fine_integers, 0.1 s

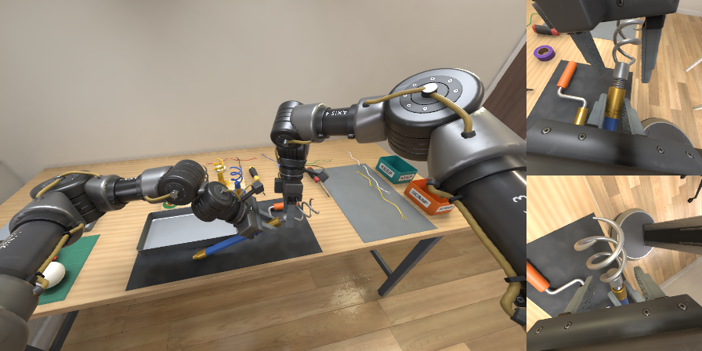R 515 -38 151, -33 1 -94, -94 -7 33, 68. L 501 10 124, 27 -67 -69, -95 -28 -11, 27. Base. Camera 137 7 589, 79 6 -61, 8 -100 0
51468,-3768,15060,21097,-19783,-3656,6840,50073,956,12411,20253,-15886,9617,2661,0,0,0

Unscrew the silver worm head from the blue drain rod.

51483,-3758,15038,21102,-19782,-3659,2840,50039,953,12533,20229,-15866,9655,1013,8,2,4
